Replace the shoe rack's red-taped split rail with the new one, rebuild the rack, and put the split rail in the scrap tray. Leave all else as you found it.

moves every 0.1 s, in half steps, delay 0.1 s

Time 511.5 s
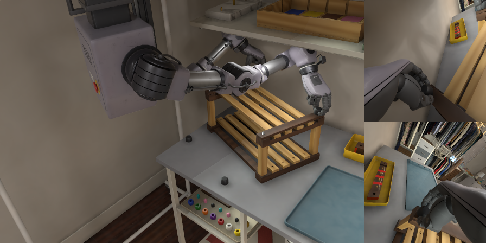C533 R608673522500600500530500405025t515527624i522566625m505568625r488542556l472540551e530626506 L566673613500600500400500501025t515474625i522434625m505433626r488458557l472460551e480655573

R496502501500418500500t500497500i500503500m500503500 L500502498500418500500t500504500i500496500m500496500r500500502l500501502
R496502499500402500500m500503500 L502500499500400500500t500503500i500495500r500501505l500501504
R496500499500394500500i500503500r500499502l500499502 L502500499500392500500i500497500r500501505l500501504
R499500498498394500500r500499505l500499504 L504500499500394500500r500501506l500501505
R500498498498394500500r500499505l500498505 L504500501501394502500l500501504
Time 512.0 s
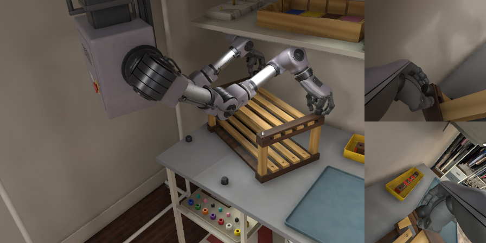C533 R608673523499600500587501451031t515524624i522569625m505571626r488542556l472540551e516648502 L566673613501600499426500432033t515478625i523429625m505429626r489459561l473461555e484655559

R499500498500394500500t500499500r500499506l500499505 L504500501501392502500r500500503l500501503
R498498500502392500500r500499505l500499504 L504498499502390500500t500499500r500500502
R498498500500394500500t501500500i500499500m500498500r500499504l500500503 L502498500502394500500t500498500i500501500m500502500l500500501
R500498498500402500500t500504500i500495500m500495500 L501498502500404500500t500495500i500504500m500505500l500500501
R500498498502420500500t500508500m500495500r500500501l500500501 L501498504500422500500t500494500i499508500m500506500
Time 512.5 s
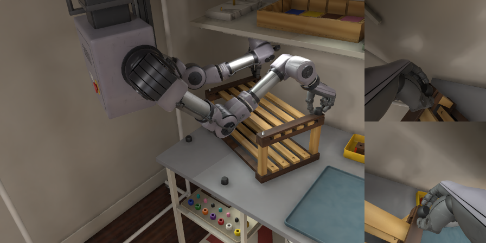C533 R607673523500600499589500545032t515523624i523570625m505571625r489540565l473538558e516656490 L566673613500600500515500401033t515477625i523429625m505430626r489460566l473462559e496641558

R500500500501448502500t500506501i500495500m500494500 L499498504500450500500t500495500i500505500m500506500
R500500500501478502500t500498500i500495500m500494500 L498498501500476500500t500495500i500505500m500501499
R498502500501494502500t500504499i500497499m500497499 Lt501496499i500501500m500503499
R499502498t501512496i500495498m500496497r500500498l500500498 L500502498500500502500t501489497i500504499m500506497r500500498l500500498
R500502498500524500500t501516496m500496497r500500497 L500502498500526500500t502482494i499508497m500510496r500500497
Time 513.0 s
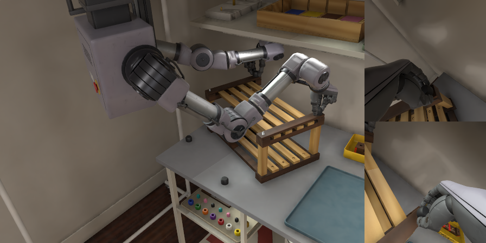C533 R607672523500600500564500577025t515525625i522565626m505565626r489540566l473538559e522655483 L566673613501600500553500415024t515473625i522435626m505433626r489460566l473462560e503627563

R500500500500556500500i500495499l500500497 L500500498500556500500t502481494i499509497m500511496l500500497
R500500502500582500500i499493499m500493498r500500497 L496500499500580500500i499509497m500511496r500500497
R501500502500598500500t503515496i499492498m500492497r500500497l500500498 L498500500500598500500t500482494r500500497l500500498
R501500502498608500500t503517495i499491497m500491497l500500498 L499500498502608500500l500500498
R501500502498608500500t503518495i499491497m500491497r500500497l500500498 L499500498502608500500r500500497l500500498
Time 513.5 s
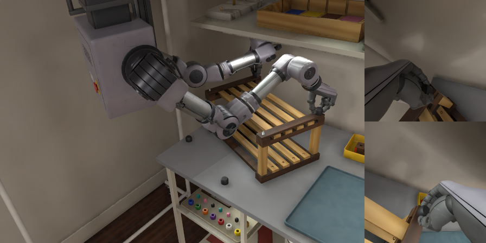C533 R608673522500600501595500532022t514528624i522565626m505566625r489540561l473538556e515656491 L566673613500600499501499400020t516471624i522436625m505435625r489460562l473462556e494644557

R501500502498610500500l500501498 L498500500500608498500
R501500502498608500500r500501497l500501498 L498500501500606498500t499482495r500499497l500499498
R501500502498608500500 L498500501500608500500
R502500500498606500500l500501498 L498500500500608500500
R502500500500594500500r500501499 L498500500500594500500r500499499l500499498
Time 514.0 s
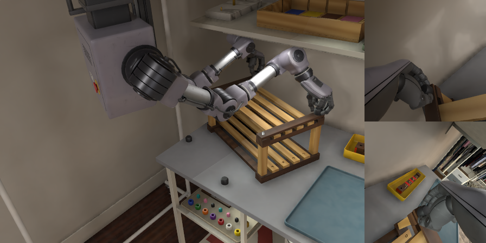C533 R608673523500600500578501438022t514528624i522565625m505565625r488541557l473539553e518645503 L566673613500600500417500444020t516471624i522437625m505434625r488459558l473462553e483656560

R502500500500576500500t503515496i499492498m500493498 L498498500498578500500t500485495i500507498m500509497r500499499
R500500498500550500500t501506498i500497499m500497499 L500498502498550500500t500494498i500503499m500504499l500500499
R500500498500526500500t500499500i500501500m500500499r500499501l500499501 L500498502498526500500t500501500i500499500m500500499r500501501l500501501
Rm500501500 L500500500m500499500r500501501
R500500500500500500500i500501500 L500500500498500500500i500499500
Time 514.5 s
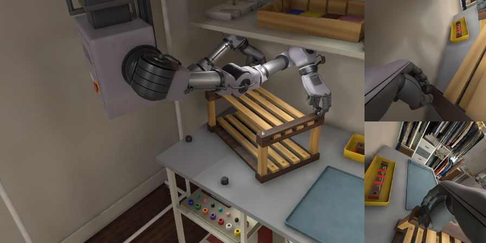C533 R608673522500600500530500405024t514527624i522565625m505566625r488541557l472539552e530626506 L566673612500600501400500501022t516472624i522436625m505434626r488458557l473461552e480656573

R500500502500474500500t501500500i500501500m500501500 L500500500498476500500t500501500i500499500m500499500
R499500504500444500500t500498500i500502500m500502500 L502500500500444500500t500502500i500498500m500498500
R498502501500420500500t500497500i500503500m500504500 L500502498500418500500t500505500i501495500m500496500r500500502l500500502
R498502500500402500500i500503500 L502500499500402500500i501494500m500496500r500501505l500501504
R497500497500396500500i500502500 L502500500500396500500t500502500i500496500m500498500r500501506l500501505
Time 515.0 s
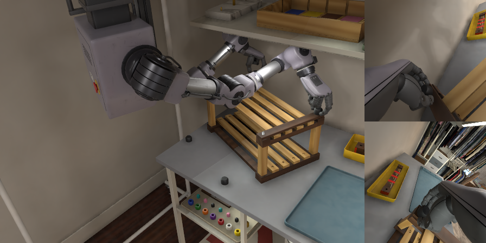C533 R608673523500600500562500421029t514525624i522568625m505569625r488541557l473539552e522639505 L566673613500600500406500465029t515475625i522433625m505431626r488459558l473462553e481657565

R497500497500392500500r500500503l500500503 L504500501500392500500r500501505l500500504
R499498498500392498500t501499500r500499505l500499505 L504500499502392500500r500500504l500500503
R500498500500392498500r500499506l500499505 L504498499501392502500
R500498500500392500500r500500505l500499504 L502500500500390502500
R500498500500396500500t500501500i500499500m500498500r500500504 L503498503502394500500t500498500m500502500
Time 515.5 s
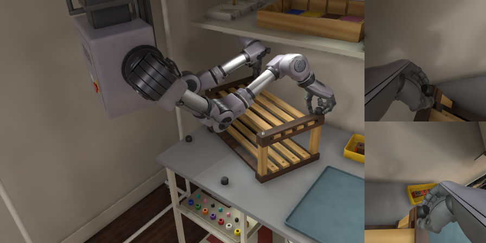C533 R608673523500600500600500508033t515523624i523570625m505571626r489540562l473538557e513655495 L566673612500600499476499403034t515477625i523429625m505429626r489460565l473462559e490649555

R499500498500404500500t500504500i500496500m500495500 L501498502502404500500t500495500i500503501m500505500
R499500498500420500500t500508500i500495500m500495500r500500501 L501498502500420500500t499495500i499507501m500506500
R500500500501452502500t500504500i500495500m500494500 L499500504500454500500t499495500i499510500m500506500
R500498500501480502500t500504500i500495500m500497500 L498498501500480500500t500495500i499506500m500500499
Rt500499500i500495500m500500499 Lt501497499i500502499m500502499
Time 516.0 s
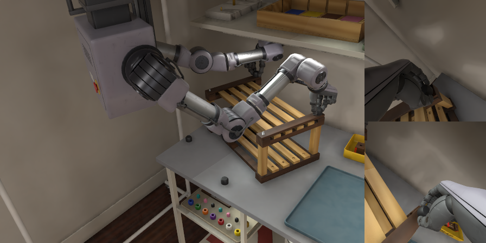C533 R607673523501600500567500574024t515527624i522566625m505567626r489540566l473537559e522656483 L567673613501600500550500413024t515473625i522435626m505433626r489460566l473463559e503629563

Rt500507498i500498499m500497498 Lt501491497i500504498m500505498r500500498l500500499
R500500498t501514496i500496498m500493497r500500497l500501498 Lt501486496i499507498m500508498r500500497l500500497
Ri500496498l500500497
R500500498i500495499r500500497 Lr500500497
Rr500500497l500500498 Lr500500497l500500498
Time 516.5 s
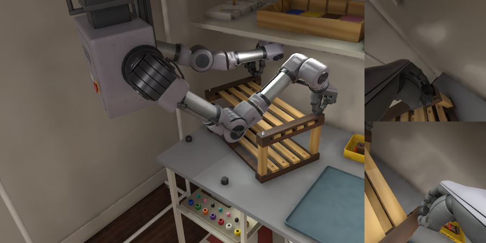C533 R607673522500600500566500575021t515528624i522564625m505566625r489540564l473538557e522656483 L566673613501600500551500414021t515472624i522436626m505435625r489460563l473462557e503628563

Rr500500497l500500498 Ll500500498
Rr500500497l500500498 Lr500500497l500500498
Ll500499498
Rr500501497l500501498
R500500498500510500500 L500500500500512500500r500499498l500499498
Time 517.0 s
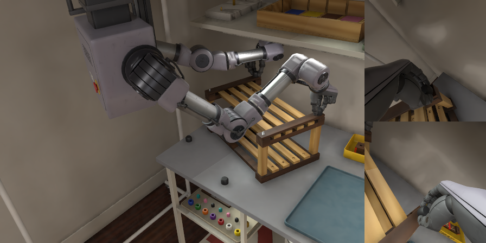C533 R607673522500600500566500575021t515529624i522564625m505566625r489540559l473537554e522656483 L566673613501600500551500414021t515472624i522437626m505435625r489460559l473462554e503628563

R500500500500536500500 L500500498500536500500
R500500502500564500500r500501499l500501498 L500500498500564500500
R501500502500588500500t501513497i500494498m500493498 L498502500500588500500i499507497r500499499l500499499
R501500502500604500500t502515496m500492498r500501499 L498502500502602500500t501485495i499508497m500508497
R501500502498610500500t502517495i499493497m500491497r500501499l500501499 L497500497502608500500t501483495i499509497r500499499l500499499
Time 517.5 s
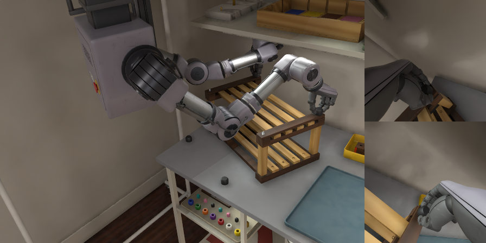C533 R608673522500600500591500542021t515529624i522564625m505566625r488541557l473539551e516657490 L567673613500600499511499401021t515472624i522437626m505435625r488458557l473461552e495642558

R501500502498608500500t502518495i499492498r500501499 L497500497500608500500t501482495m500509497r500499499
R501500502498608500500 L498500500500608500500
R501500502498608500500t502517495 L498500501500608500500
R501500502500608500500 L498500500500608498500
R502500500500602500500 L498500500500604498500
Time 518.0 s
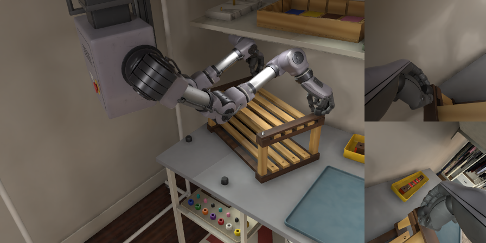C533 R608673522500600500585500447020t515529624i522564625m505566625r488543556l472540551e516647502 L566673612500600500423500436020t515471624i522437625m505435625r488457555l472460551e484655559

R502500499500588500500 L500500500498588500500
R500500498500566500500t501510497i500495498m500494498 L500500502498566501500t500489497i500505499m500505498
R500500498500536500500t500502500i500499500m500499500 L500500502498538500500t500498500i500501500m500501500
R499500498500514500500t500499500i500501500m500501500 L500500500498516500500t500501500i500499500m500499500
R500500500500504500500
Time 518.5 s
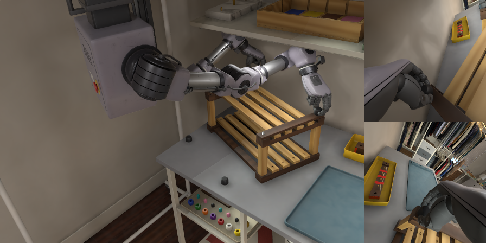C533 R609673522500600500532500405022t514528624i522564625m505566625r488543556l472540551e529627506 L566673613501600501400501499022t515472624i522436626m505435626r488457555l472460551e480656573

R500500502500490500500i500501500m500501500 L500500500498490501500t500501500i500499500m500499500
R500500502502460500500t500500499i500501500m500501500 L500500500498460500500m500499500
R498502501501430502500t500497500i500504500m500504500 L500502498500430500500t500504500i500496500m500496500
R496502499500408502500t500495500i500505500m500505500 L502502499500408500500t500504500i501495500r500502504l500501503
R498500500498398500500i500504500m500503500 L504500499500398500500i500495500r500503506l501502505
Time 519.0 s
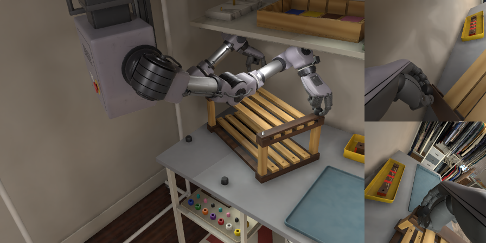C533 R608673523499600501555501416027t515526624i522567625m505569625r488543556l472540551e524637505 L566673613500600500403500474027t516475625i522434626m505432626r488457555l472460551e481657567

R498500500499394498500t500498500r500499503l500499503 L502500499500394500500t499501500r500502508l501502507
R499500498500392498500m500499500r500498506l501498505 L502500499500390500500i500499500l500501505
R499500498500392500500r500498508l501498506 L504500501501390502500r500500504l500500503
R499498498500394500500l500499505 L506498501501392502500
R498498500500392500500r500499504l500500504 L504498501502390500500r500500502l500500501
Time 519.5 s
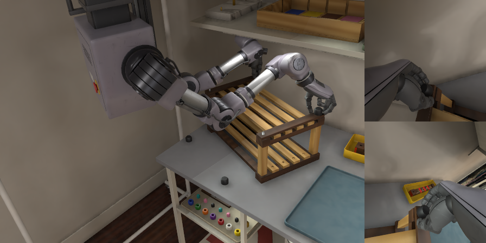C533 R608673522500600499600500497034t514522624i523571625m505571626r489541561l473538555e513654497 L566673613500600499466499406033t515478625i523429626m505429626r489460564l473462558e489651555

R500500500502398500500t501502500i500497500m500497500r500500503 L501498502502398500500t500496500i500504500m500504500
R500500498501412502500t501506500i500495500m500495500r500500502 L501498502500414500500t500494500i499506500m500506500
R500498498501436502500t500509500i500495500m500494500 L500498502500436500500t500494500i499506500m500506500
R500500500501464502500t500504500i500495500m500494500 L498498501500464500500t500494500i499506500m500501499
R498500500501486502500t500499500i500499500m500499500 L498500501500486500500t501496499i500502499m500503498
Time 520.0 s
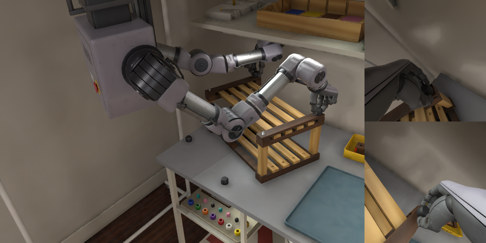C533 R608673522501600499569500573025t515527624i522567626m505567626r489540566l473538559e521656484 L567673613501600500548500412025t514474625i522434626m505433626r489460566l473462559e502630562

R498502500500496500500t500505499i500496499m500497499r500500499 Lt502489497i500505498m500506497r500500498l500500499
R500502500500510500500t501514496i499493498m500495497r500500497l500500498 L500500500500512500500t503482494i499508497m500509497r500500497l500500497
R500502500500540502500t502519494i499490497m500492496 L502500499500540500500t503481494i499510497m500509497
R500500502500570500500r500500497l500500497 L500500498500568500500t502481494m500510497r500500497
R500500502500590500500t503518495i499489497m500492497r500500497 L499500498500590500500r500500497l500500498
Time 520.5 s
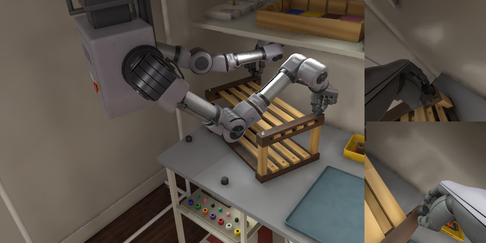C533 R608673522500600500573500568022t514529624i522566625m505564625r489540564l473538558e521656484 L567673613501600500542500409022t515471624i522435625m505434625r489460564l473462557e501632561

R501500502500604500500t503517495l500500498 L499500498500602500500m500509497l500500498
R501500502498608500500r500500497l500500498 L499500498502608500500r500500497l500500498
R501500504498608500500i499490497l500500498 L496500499502608500500l500499498
R501500502498610500500r500501497l500501498 L496500499500608500500
R501500502499610498500 L498500501500608500500t500482494i499511497r500499497l500499498
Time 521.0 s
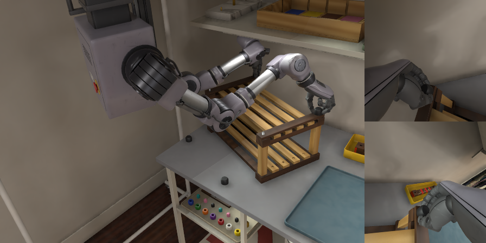C533 R608673522499600500599501484021t514529624i522565625m505564625r489540560l473538554e513653498 L566673612500600500453500412022t516471624i522435625m505435625r489460559l473462554e487652555

R503500503499608498500t503518495r500501498l500501498 L498500501500608500500
R504500501498602500500 L498498500500602500500
R502500499500588500500t504518495r500501498l500501498 L498498500500588500500r500499499l500499499
R500498498500566500500t503511498i500494499m500495499r500501499l500500499 L500498502498564500500t501489497i500506498m500505498
R500498498500538500500t501502500i500499500m500499500r500500501l500500501 L500498502498536500500t500498500i500501500m500501500r500500501l500500501
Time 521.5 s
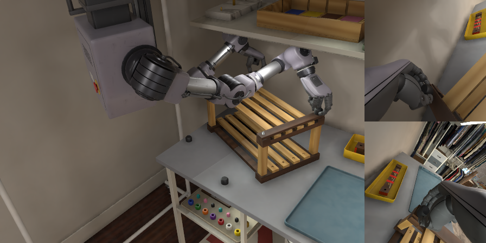C533 R608673523500600500547500412021t514529624i522565625m505564625r488542557l472539552e526634505 L566673612500600501401501484022t515471624i522435625m505435625r488458556l473461552e480657569

R500498498500516500500t500499500i500501500m500501500 L500498502498514501500t501500500i500499500m500499500r500501501l500501501
Lt500501500
R501500502500490502500t501500500i500501500 L500500500500490502500i500499500m500499500
R501500502500460502500t501500500i500501500m500501500 L500500500500462500500t500501500
R500500502500432500500t501497500i500504500m500504500 L500502498498432500500t500503500i500496500m500496500
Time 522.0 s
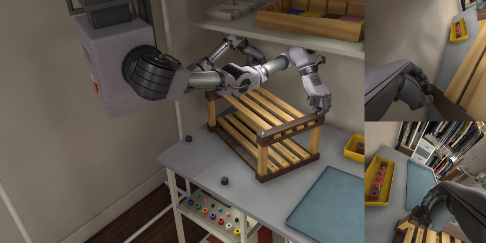C533 R609673522500600500533500405025t513526624i522567625m505566625r488542558l472539553e529627506 L566673613500600501400500498026t515474624i522433626m505433626r488459557l473461553e480656573

R496502499500410500500t500497499m500504499 L500502498498408500500t500504500
R496500499500398500500 L502500499500396500500r500500501
R497500497500392498500t500499500m500501500r500499502l500499502 L504500499502392500500t500501500r500501504l500501503
R499500498500392498500r500499505l500499504 L504500501502390500500r500501506l500501505
R499500498498392500500t501500501m500500501r500499506l500499505 L504500501502390500500r500501506l500501505
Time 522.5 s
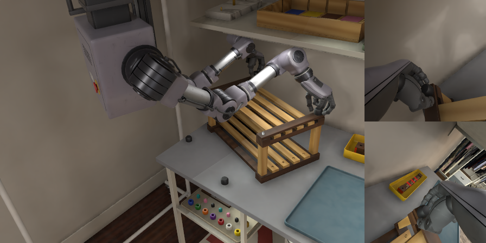C533 R608673523499600500591501459032t514523624i523571625m505570624r488541558l473539553e515649501 L566673613500600499432500427033t515478624i523429626m505429626r488459558l473462553e484655557

R500498500500394500500r500499505l500499504 L504498501500394500500r500500505l500500504
R498500500500390500500r500500504l500499503 L503498503500390500500
R499498498500396500500t500503500i500497500m500498500 L501498502501396502500t500497500i500504500m500503500r500500502
R500500498502414500500t500506500i499494500m500495500 L501498502501414502500t500495500i499506500m500506500
R500498498501434502500m500495500 L500498502500434500500t500495500i499506500
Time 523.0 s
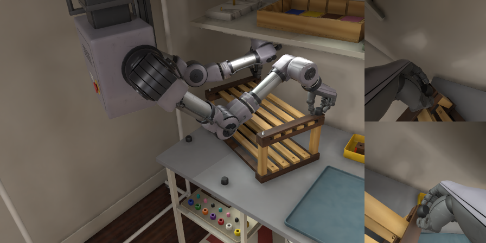C533 R607673522501600499585500553031t515524625i523570625m505570625r489540566l473537559e517657488 L567673613501600500524500403032t515477624i523430626m505430626r489460566l473462559e497639559

R500500500501464502500t500505500i499494500m500495500 L498498501500464500500t500495500i499506500m500506500
R500500500501486502500t500502499i500498499m500499499 L498500501500486500500t500498500i500505500m500500499
Rt501510497i500496498m500497498r500500499l500500499 Lt500494498i500503499m500504498r500500499
R500500500500510500500t501517495i499493498m500494497r500500497l500500497 L500500498500512500500t501486496i500505498m500506497r500500497l500500498
R500500502500540500500t501519494i499491497m500491497 L500500498500540500500t502485496i500506498m500507498
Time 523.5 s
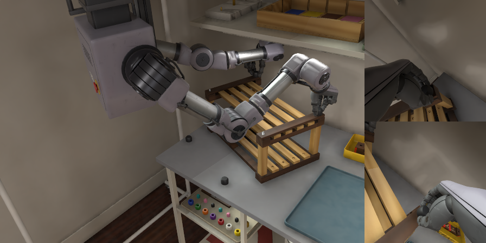C533 R608673522500600500564500577023t515528624i522566625m505566625r489541566l473537559e523655482 L566673613501600501554500416023t515473625i522437626m505434625r489460566l473462559e503627563

R500500502500570500500i499491498r500500497 L500500498500570500500t501487497r500500497l500500497
R500500502500592500500r500500497l500500498 L498500500500590500500t501487497i499507498m500508498r500500497
R501500502500604500500t503517495l500500498 L499500498500602500500t500485495i499508497m500509497l500500498
R501500502498608500500r500500497l500500498 L499500498502608500500t501483495i499509497r500500497l500500498
R502500500498610500500l500501498 L499500498502610500500t500482494i499509497m500509496r500499497l500500498
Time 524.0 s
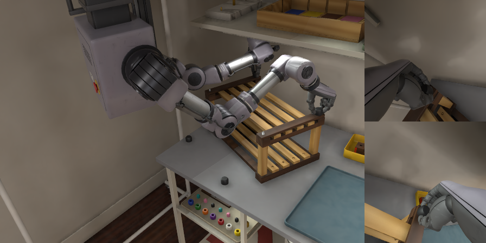C533 R608673522500600501597500524021t514529624i522565625m505566625r489541561l473537555e514656493 L566673613500600499492499400021t516472624i522437625m505435625r489460561l473462556e492646556

R502500500498610500500r500501497l500501498 L496500499500608500500l500499498
R502500500498608500500 L498500501500608500500r500499498l500499498
R502500500498608500500 L498500501500610500500
R502500500500602500500t504518495r500501498l500501499 L498500500500602500500i499510497r500499498l500499498
R502500500500588500500 L498500500498588500500
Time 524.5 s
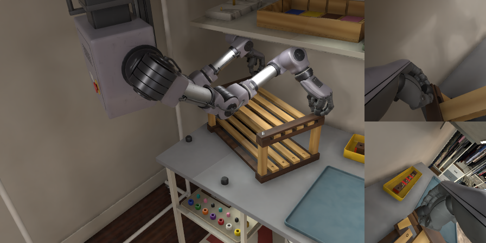C533 R608673523500600500573500431021t514529624i522564625m505566625r488542557l473538553e519643503 L566673613500600501412500453020t517471624i522436625m505435625r488459558l473461553e482656562

R500500498500564500500 L498498500498564500500
R499500498500532500500r500501499l500501499 L500498500498532500500
Lt496483495m500509497r500499499l500499499
hold
R498500500
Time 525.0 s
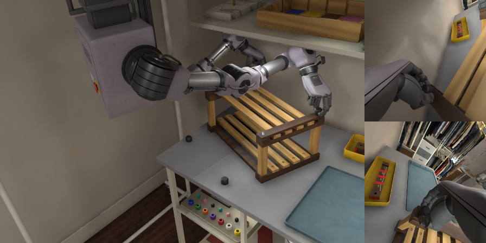C533 R609673522501600500532500405021t513529624i522563625m505567625r488543555l472540551e529627506 L566673612501600501400501498019t518471624i522436625m505436625r488458556l472460551e480656572

hold
Rt505515496i500494498m500491497 Lt495485496i499508498m500507498
Rt502506499i500498500m500496499 Lt498494498i500503499m500503499
Rt500499500i500501500m500501500 Lt501500500i500499500m500500499
L498500501500502500500t500501500m500499500
Ri500501500m500501500 Li500499500
Rt500500499i500501500m500501500 Lt499501500i500499500m500499500
Rt500499500i500502500m500502500 Lt499502500i500498500m500498500
Rt500496500i501505500m500504500r500499502l500499502 Lt499505500i501494500m500495500r500501502l500501502
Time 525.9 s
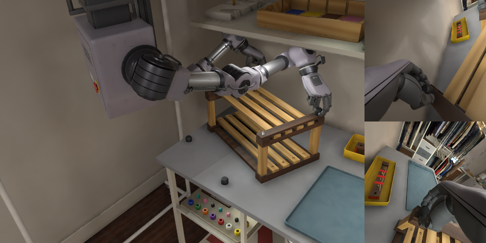C533 R609673522500600500532500405026t513526624i522566625m505568626r488543555l472540551e529628506 L566673613501600500400501499024t519473624i522434626m505433626r488457555l472460550e480656573

Rt501495500i501506500m500503500r500498506l500499504 Lt498505500i500495500r500501505l501502505
Rt502497500i500504500m500501500r500498507l500499504 Lt498503500r500501505l501502506
Ri500501500r500498507l500499505 Lt498501500r500501505l500502505
Rr500499505l500499504 Lr500501505l500501504
R500500500500498500500l500499503 L500500500500498500500r500501505
